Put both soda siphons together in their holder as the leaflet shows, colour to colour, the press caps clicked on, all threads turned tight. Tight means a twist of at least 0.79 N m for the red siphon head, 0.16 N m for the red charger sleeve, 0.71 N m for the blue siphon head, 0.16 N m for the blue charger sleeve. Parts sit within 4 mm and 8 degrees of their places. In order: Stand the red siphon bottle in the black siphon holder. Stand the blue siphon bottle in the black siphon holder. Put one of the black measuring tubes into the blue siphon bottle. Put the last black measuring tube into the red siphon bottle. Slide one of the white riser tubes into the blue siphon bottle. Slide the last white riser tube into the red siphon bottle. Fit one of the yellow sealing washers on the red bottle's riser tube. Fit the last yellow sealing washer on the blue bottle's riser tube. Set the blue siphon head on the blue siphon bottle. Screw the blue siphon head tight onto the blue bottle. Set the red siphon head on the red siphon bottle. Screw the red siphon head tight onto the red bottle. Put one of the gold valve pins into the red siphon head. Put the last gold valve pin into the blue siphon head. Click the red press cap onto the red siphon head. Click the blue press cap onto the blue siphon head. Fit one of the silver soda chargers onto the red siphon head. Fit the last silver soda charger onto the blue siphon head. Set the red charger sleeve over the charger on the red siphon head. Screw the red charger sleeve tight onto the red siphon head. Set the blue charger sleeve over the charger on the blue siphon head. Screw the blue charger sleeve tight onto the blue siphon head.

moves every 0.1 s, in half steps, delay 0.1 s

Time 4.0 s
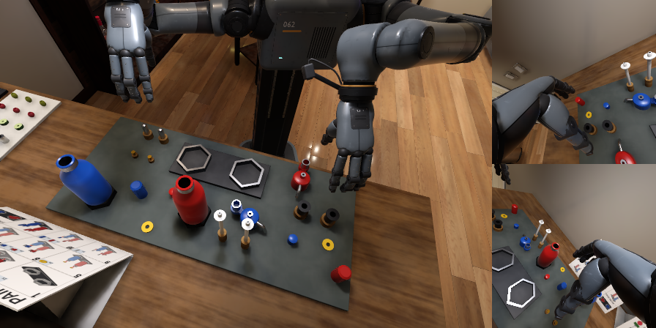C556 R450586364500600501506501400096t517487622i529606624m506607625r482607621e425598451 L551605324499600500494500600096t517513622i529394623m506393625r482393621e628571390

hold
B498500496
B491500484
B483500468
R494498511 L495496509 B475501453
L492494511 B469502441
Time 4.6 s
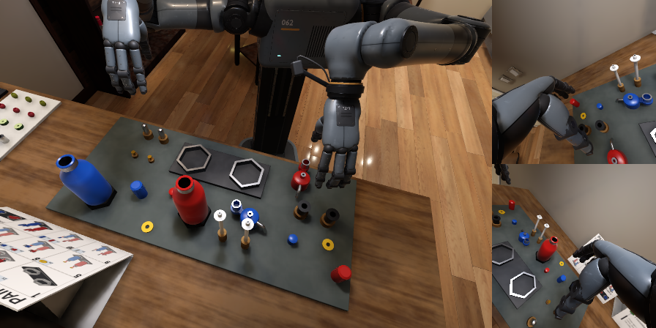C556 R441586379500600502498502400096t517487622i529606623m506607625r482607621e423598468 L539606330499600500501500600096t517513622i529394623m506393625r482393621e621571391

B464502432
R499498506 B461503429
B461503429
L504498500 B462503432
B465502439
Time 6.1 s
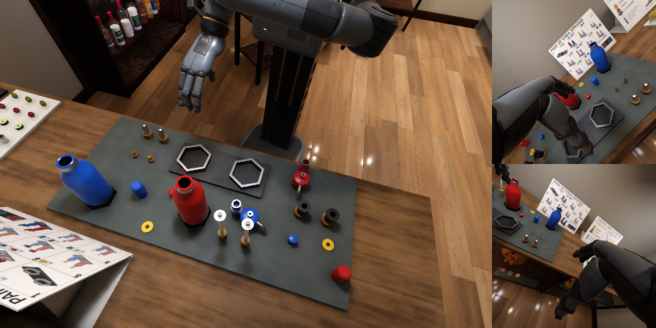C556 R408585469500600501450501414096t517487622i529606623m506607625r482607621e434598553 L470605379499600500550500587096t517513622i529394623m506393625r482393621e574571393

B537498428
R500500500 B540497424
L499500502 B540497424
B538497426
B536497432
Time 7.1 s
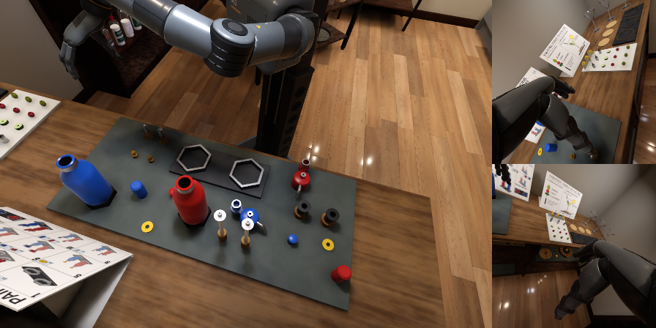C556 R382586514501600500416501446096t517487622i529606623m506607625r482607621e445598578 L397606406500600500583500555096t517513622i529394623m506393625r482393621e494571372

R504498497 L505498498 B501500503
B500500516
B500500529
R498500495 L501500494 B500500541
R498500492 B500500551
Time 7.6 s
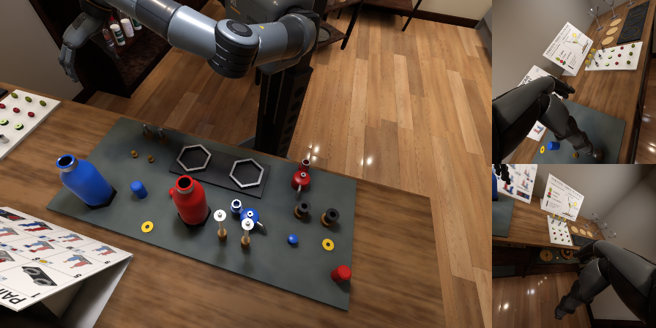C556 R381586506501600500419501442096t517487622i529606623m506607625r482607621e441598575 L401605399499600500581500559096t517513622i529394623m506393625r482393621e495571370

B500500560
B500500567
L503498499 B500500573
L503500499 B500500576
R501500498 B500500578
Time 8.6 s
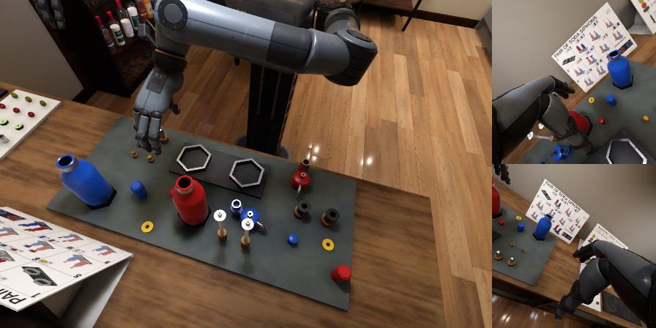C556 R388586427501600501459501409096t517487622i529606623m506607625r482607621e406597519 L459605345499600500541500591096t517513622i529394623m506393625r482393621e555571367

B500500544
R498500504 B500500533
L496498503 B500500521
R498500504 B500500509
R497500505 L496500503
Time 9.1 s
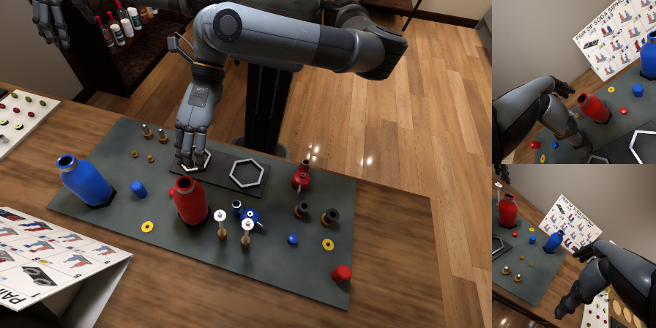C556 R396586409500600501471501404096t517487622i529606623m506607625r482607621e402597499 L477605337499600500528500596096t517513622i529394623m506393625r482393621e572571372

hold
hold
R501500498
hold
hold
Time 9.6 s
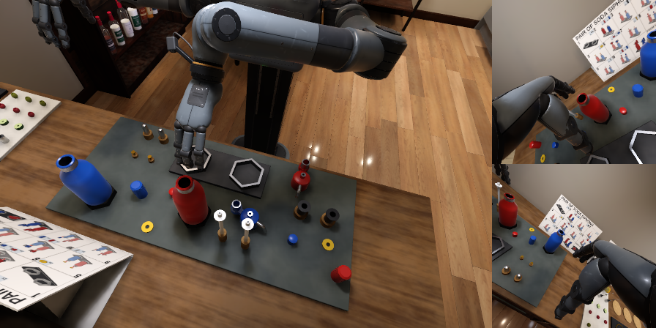C556 R396586409501600501471501404096t517487622i529606623m506607625r482607621e402598499 L477605337499600500528500596096t517513622i529394623m506393625r482393621e572571372

hold
hold
R500490500e500490500 L500490500e500490500
R500474500e500474500 L500474500e500474500
R502460501e500462500 L502460501e500460500
R502456501e500456500 L502456501e500456500
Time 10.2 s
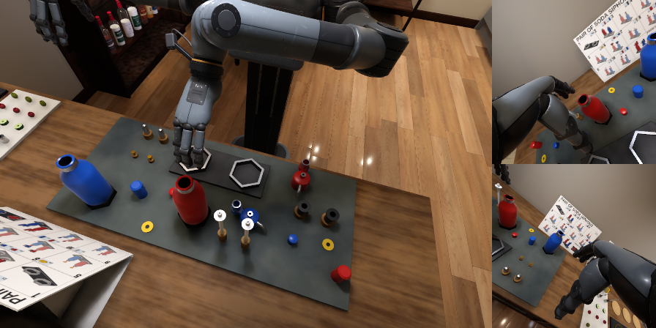C556 R395583409501600501471501404096t517487622i529606623m506607625r482607621e402595499 L476603337499600500528500596096t517513622i529394623m506393625r482393621e571568372

R502458501e500458500 L502458501e500458500
R500470500e500468500 L500468500e500468500
R500486500
hold
hold
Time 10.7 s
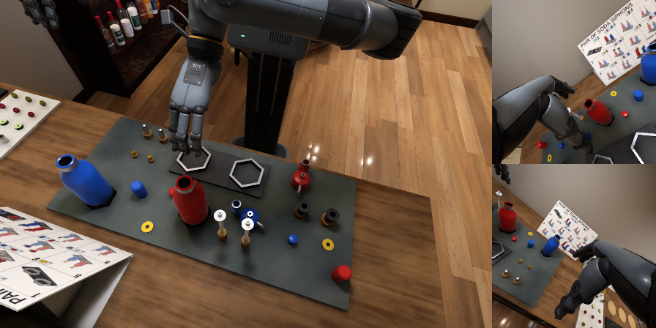C556 R396574410500600501471501404096t517487622i529606623m506607625r482607621e402586499 L477594337499600500528500596096t517513622i529394623m506393625r482393621e572559372

hold
hold
hold
L499500502502500501500
L495502504504498505500
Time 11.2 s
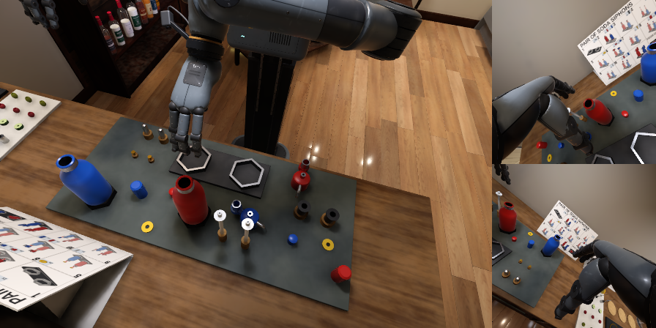C556 R396574410501600501471501404096t517487622i529606623m506607625r482607621e402586499 L477594337499600500528500596096t517513622i529394623m506393625r482393621e572560372

L492502511508496511500
L486502517511496517500e508504498
L482504524515494522500e508504498
L479504530521490528500e511510497
L475500534527488533500e514514496
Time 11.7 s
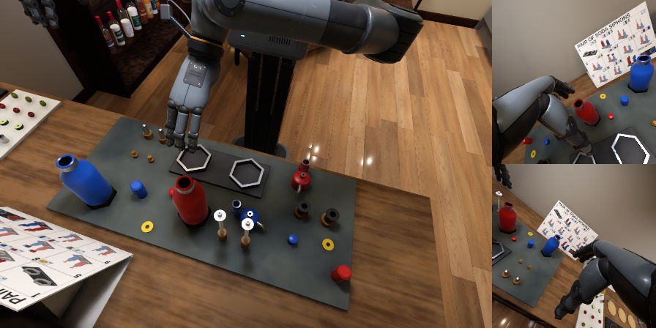C556 R396574410500600501471501404096t517487622i529606623m506607625r482607621e402586499 L472595342485598510524493597096t517513622i529394623m506393625r482393621e573561372

L472496539533484536500e514516496
L469490544538482539500e520518497
L469484549545478543500e520520497
L470472550553474545500e524522497
L473464549561472547500e524524497
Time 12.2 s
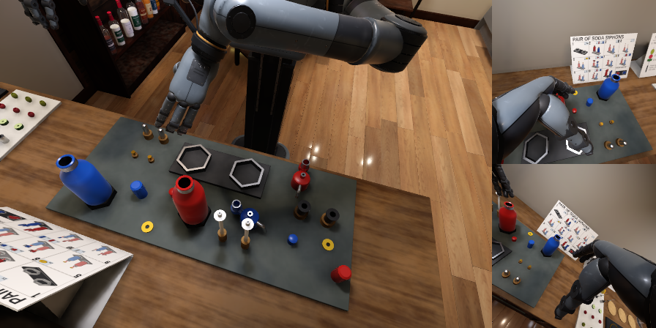C556 R396574410501600501471501404096t517487622i529606623m506607625r482607621e402586499 L462590356443572539513462591096t517513622i529394623m506393625r482393621e579566371

L475456546570470547500e526526498
L481446540578466545500e528528499
L489436533587464545500e530532500
L496430523595462543500e533530502
L504426509603462541500e537528504
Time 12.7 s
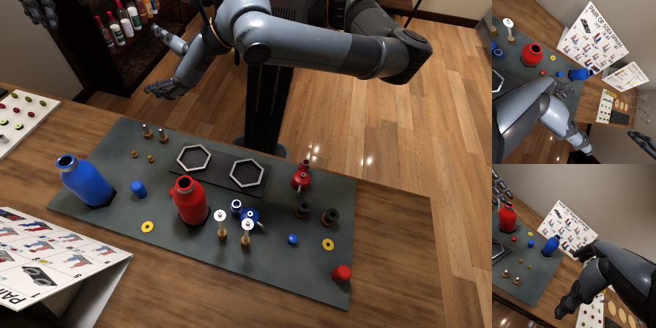C556 R396574409501600501471501404096t517487622i529606623m506607625r482607621e402586499 L456572366410505543517412545096t517513622i529394623m506393625r482393621e586573371

L514426496610462537500e537534504
L521430482616464534500e536534506
L531436469624466531500e536534509
L538444455631470531500e535536510
L549448440638472535500e541532513
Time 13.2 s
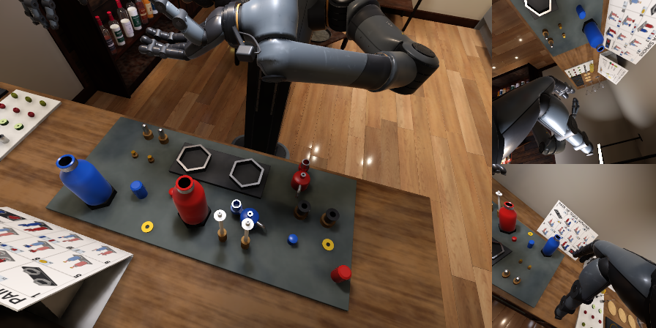C556 R396574410501600501471501404096t517487622i529606623m506607625r482607621e402586499 L461554360409459491542418461096t517513622i529394623m506393625r482393621e594580372

L556456426644474538500
L566464413640474540500
L571470407627474540500
L573486403616474538500
L575504404606474535500e529528518
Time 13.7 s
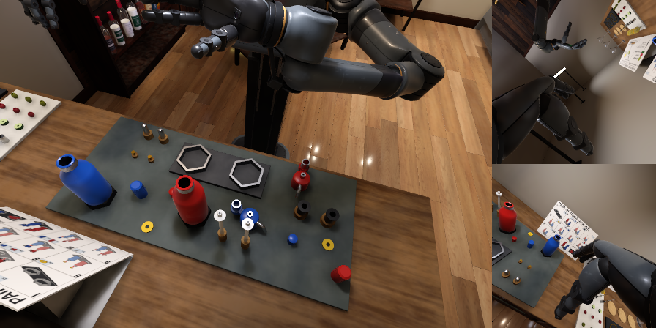C556 R396574409501600501471501404096t517487622i529606623m506607625r482607621e402586499 L479545335432487427570522431096t517513622i529394623m506393625r482393621e605587376

L573528412602474531500e531526519
L570554427601476523500e526526519
L567568441597476519500e526524519
L564582453589478512500e528516520
L566586463580478503500e524514518
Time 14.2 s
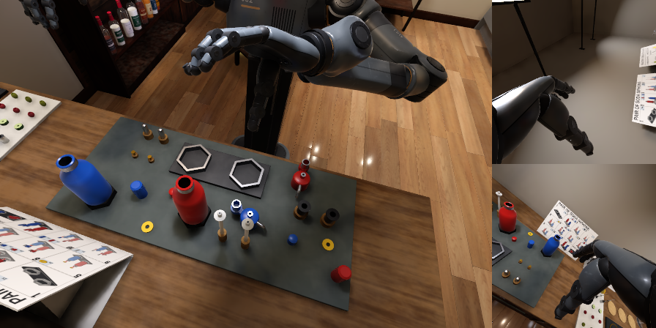C556 R396574410501600501471501404096t517487622i529606623m506607625r482607621e402586499 L500562314448551432565576507096t517513622i529394623m506393625r482393621e614594382

L569582469568478492500e521508516
L574580477553482481500e523504517
L578572486542488473500e523502517
L580564496536496467500e518496512
L580554507530504466500e518492512
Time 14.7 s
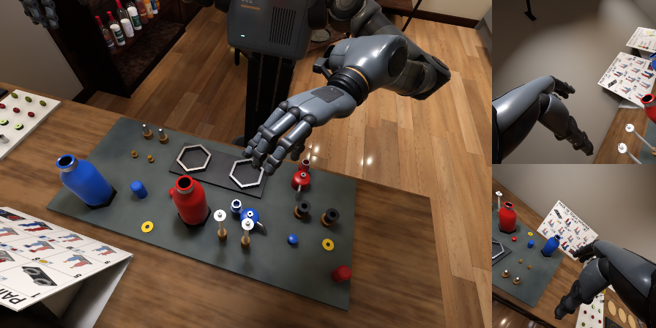C556 R396574410501600501471501404096t517487622i529606623m506607625r482607621e402586499 L522584311468586460572549549096t517513622i529394623m506393625r482393621e620595387

L579548518527510467500e519496515
L576540528526516469500e517496514
L570532534526520473500e517496514
L566524538521520478500e516496513
L559518539519522481500e514496512
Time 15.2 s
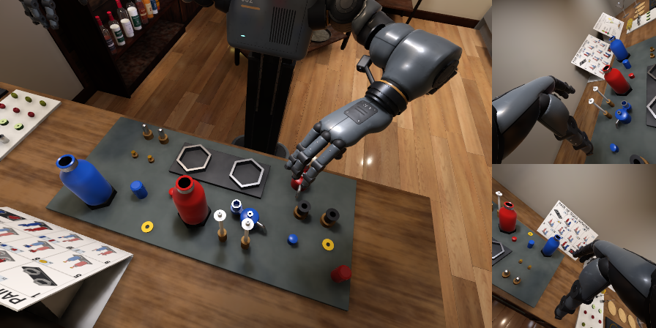C556 R396574410501600501471501404096t517487622i529606623m506607625r482607621e402586499 L541594318487598483587519545096t517513622i529394623m506393625r482393621e624594390

L552512538516522484500e510492508
L544506536514520487500e510494508
L536504531512518491500e508496507
L528502524508514493500e506496506
L520500518506512494500
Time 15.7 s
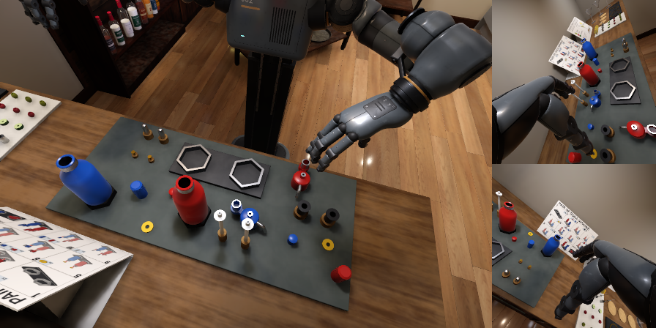C556 R396574410501600501471501404096t517487622i529606623m506607625r482607621e402586499 L553597329497600497596504529096t517513622i529394623m506393625r482393621e628593393

L514500512505508496500
hold
L502500501
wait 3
Lr501506501
Lr503532498
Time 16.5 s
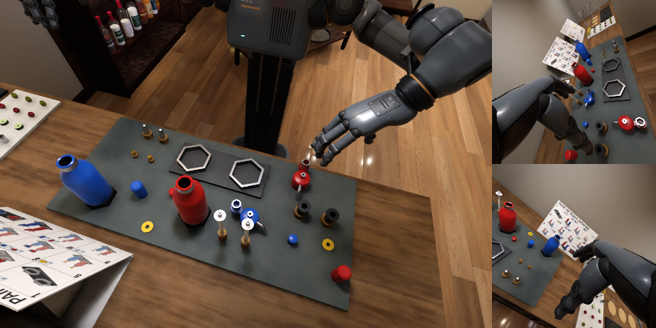C556 R396574410501600501471501404096t517487622i529606623m506607625r482607621e402586499 L556597331500600500597500525096t517513622i529394623m506393625r482393621e629593394

Lr505561475
Lr504556454
Lr502532450
hold
hold
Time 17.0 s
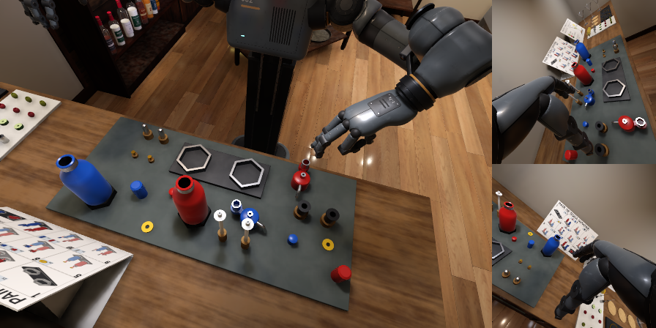C556 R396574410501600501471501404096t517487622i529606623m506607625r482607621e402586499 L556597331500600500597500525096t517513622i529394623m506393625r487460570e629593394

Lr500500496
R501506489500490500500 L480502498t500495501i500504501m500505500
R504522468500468500500 L440506492500496500500t500490502i499510501m500511500
R506534451500450500500 L406510488502492501500t500487502i499511501m500512500
R506538444500444500500 L391512486502490501500t500488501i499512500m500512500
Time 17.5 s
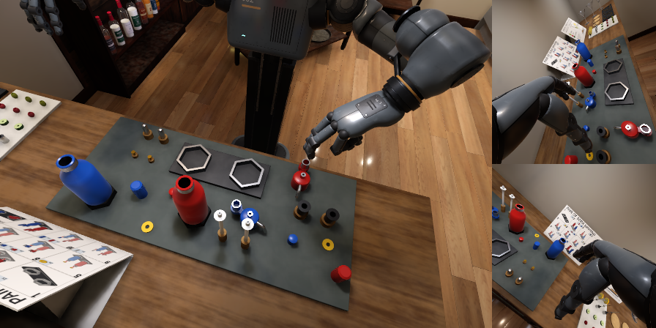C556 R397577405500600501487501401096t517487622i529606623m506607625r482607621e401586498 L548598330500600500596500527090t517507623i528402625m506401625r487460567e626593391

R507538442500444500500 L391512486500490500500i499511500m500512500
R508536443497444501500 L395512488500490500500i499511500m500512500
R511536447497444501500 L400512491499490502500i500505500m500505500
R511536451498446499500 L403510490499490502500t500498498i500504500m500504500
R507534454498450499500 L403510490497492501500t500492499
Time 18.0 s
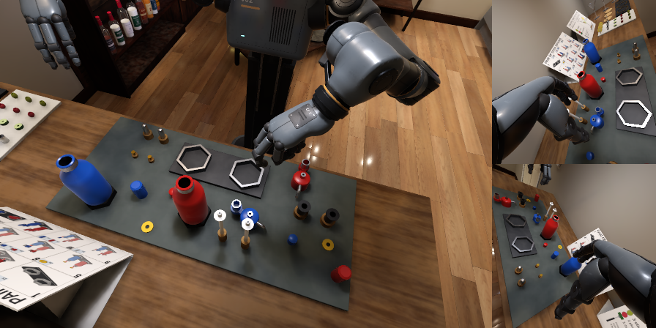C556 R399587390500600502539502408096t517487622i529606623m506607625r482607621e400577491 L520601327500600501593500536064t517497624i527416625m506416625r487460567e609594379

R503534456498454499500 L399514488499492502500t500497500i500504500m500504500
R503536461498460499500 L398518487499490502500i500501500m500501500
R505534471498474499500 L401522489500490500500t500497500
R503528481 L407524490500490500500t500490500i500503500m500504500r500500499
R504514493499498502500 L418524492497492501500t499500500i500499500m500499500
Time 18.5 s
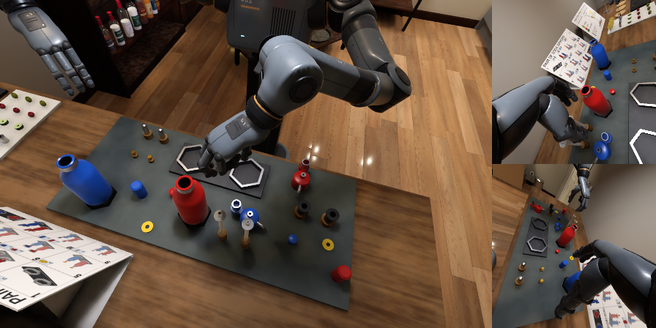C556 R400597380500600501567500426096t517487622i529606623m506607625r482607621e398580477 L493606323500600502590499544056t517491624i527419625m506418625r487460566e588594372

L430524494497492501500t500499500i500499500m500499500r500500501
L439526494499494502500t500502500r500500501
L447526494499496502500
L454522493
L462520495
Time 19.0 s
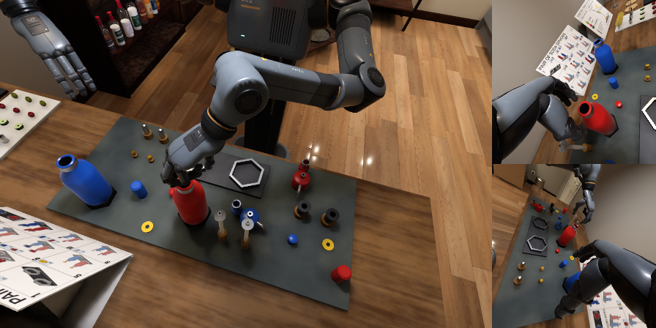C556 R400598380500600500568501426096t517487622i529606623m506607625r482607621e398581476 L475613321500600501588499548054t517489624i527418625m506418625r487460567e572594371

L471516498
L482510499
L491504500
hold
hold
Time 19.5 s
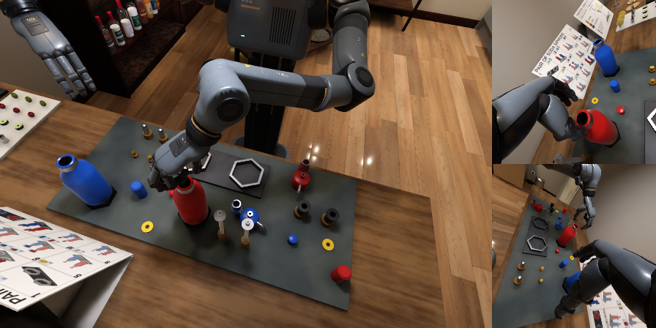C556 R400598380500600500568501426096t517487622i529606623m506607625r482607621e398581476 L470616321500600501587500548054t517489624i527418625m506418625r487460567e566594372

hold
hold
L504514500
L506528501500498500500
L504532500501498498500
L503526499
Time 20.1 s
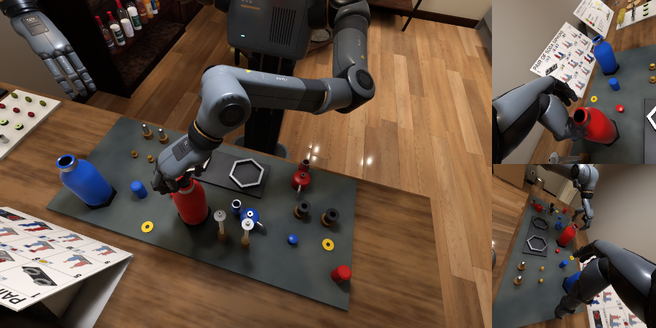C556 R400598380500600500568501426096t517487622i529606623m506607625r482607621e398581476 L470620321500600501587500549054t517489624i527418625m506418625r487460567e567596372

L500520500
L499514502
L499508502
hold
hold
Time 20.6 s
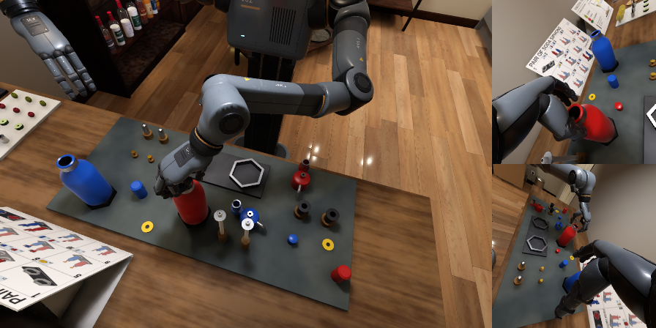C556 R400598380500600500568501426096t517487622i529606623m506607625r482607621e398581476 L470624321500600501587499549054t517489624i527418625m506418625r487460567e568598373

Lt500497500i500503500m500503500
Lt500495500i500505500m500505500
Lm500505500
Lt500495500i500505500m500505500
Lt500496500i500505500m500505500
Lt500496500i499505500m500505500
Lt500496500i499505500m500505500
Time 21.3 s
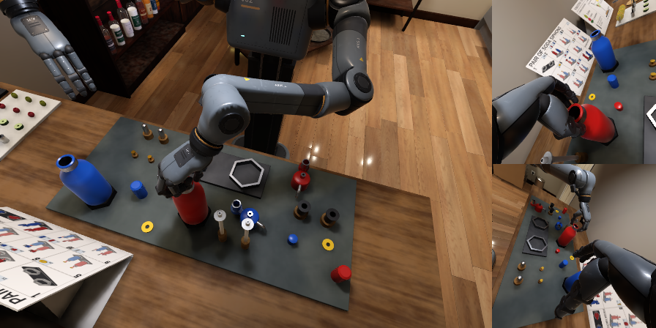C556 R400598380500600500568501426096t517487622i529606623m506607625r482607621e398581476 L470624321500600501587499549041t517482624i526425625m506425625r487460567e568598373

Lt500496500i499505500m500505500
Lt500500499i499506500m500505500
Lt500495499i500503499m500502499
L502500501t501485497i499507498m500506498r500500498
Lt502474494i499510497m500509496r500500497
Lt503473493i499513497m500511496
Lt503473492i499514496m500512495r500500497
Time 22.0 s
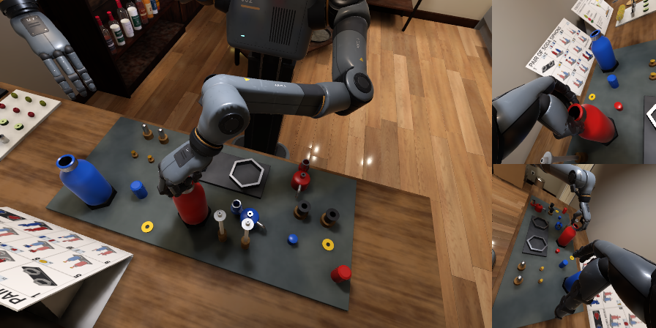C556 R400598380500600500568501426096t517487622i529606623m506607625r482607621e398581476 L470624321500600501587499549032t516479623i526430625m506430624r487460565e568598373

Lr500500497
Lm500513496r500500497
Lr500500497
hold
Lr500499497
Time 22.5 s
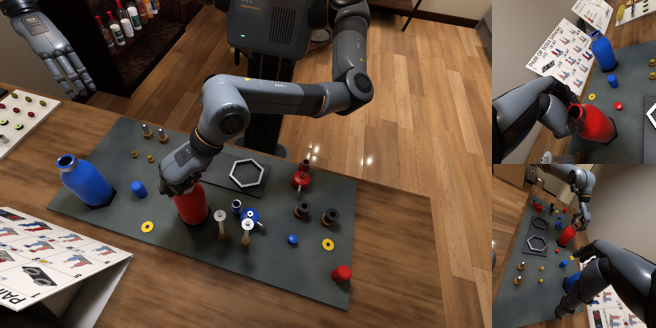C556 R400598380500600500568501426096t517487622i529606623m506607625r482607621e398581476 L470624321500600501587499549031t516478623i526430625m506431625r487460560e568598373

L500492500
L500480500
L500464500m500513495r500499499
L501452503
L505446507498498499500
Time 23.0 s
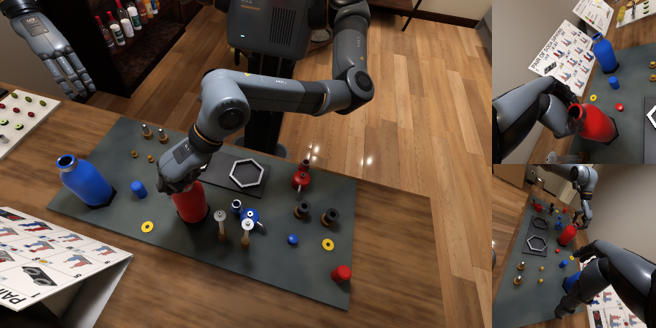C556 R400598380500600501568501426096t517487622i529606623m506607625r482607621e398581476 L470620320500600501587499549031t516478623i526430625m506431625r487458557e567596372

L515448515e515476494
L527450522500498500500
L540450531
L553450545500498500500
L565454556500496500500
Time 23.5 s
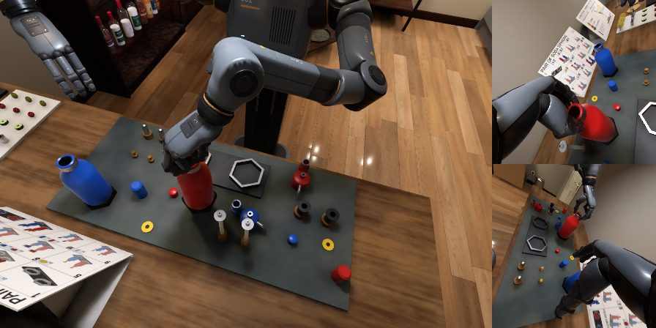C556 R400598380500600501568501426096t517487622i529606623m506607625r482607621e398581476 L477607326500600500586499551031t516478623i526430625m506431625r487458557e573592371

L573468563
L576484565503496499500
L573500563503496499500
L565514556501496498500
L556524547
